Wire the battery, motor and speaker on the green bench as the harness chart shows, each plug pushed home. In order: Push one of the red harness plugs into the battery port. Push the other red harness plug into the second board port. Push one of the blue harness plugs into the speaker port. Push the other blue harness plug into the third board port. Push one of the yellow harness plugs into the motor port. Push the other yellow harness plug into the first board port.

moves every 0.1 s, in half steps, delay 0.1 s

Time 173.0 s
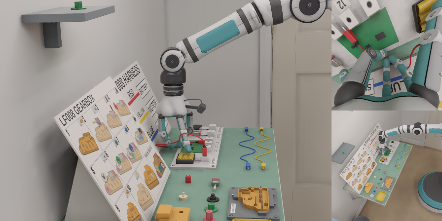C514 R503625644500600497400500500008t500489646i611464631m507510646r492510647l387463629e598526645

Rt500506497i495502504m496495497r503496497l507502506
Ri493502506r503497498l508503507
Ri493502505
Ri494502505l506502505
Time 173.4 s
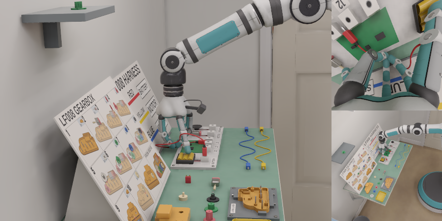C514 R503626644500600497400500500001t500494644i607465635m506506645r493508645l393465635e598526645

R504492501i494502505l506502505
R504488501i494502504l506502504
R504484501i496501503l503501502
R504482501t500495503i512496490m501503502r501501502l488496490
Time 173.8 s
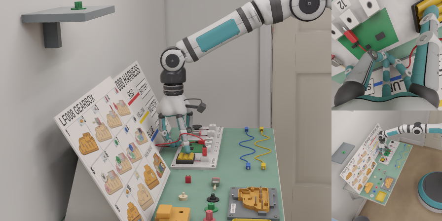C514 R503624644499600497400499500001t500494644i600467640m506506645r493508645l401468640e598523645

R504482501
R504486501t500496502i510497491
hold
Ri503499497m499500500
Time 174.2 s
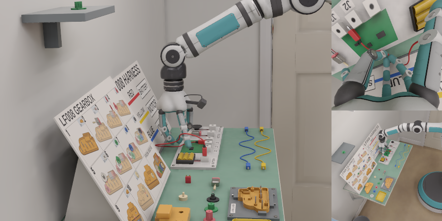C514 R503622644499600497400499500007t500489647i611464631m507509647r493509647l388464630e598519645

Rt500499500m499501500
R505494503t500496500m501503500r498503500
R510490508t500492500m504506500r496506500
R518478516t500491500m505508500r495508500
